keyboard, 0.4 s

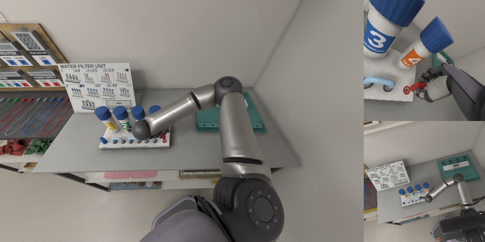R -94 513 320, 1 100 0, 48 -1 88, 15, tips 12 24 104, 19 51 105, 5 53 105, -8 36 47. Base. Head -31 52. Camera 614, 0 78 62, 100 0 0

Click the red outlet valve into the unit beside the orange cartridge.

> f8 x15
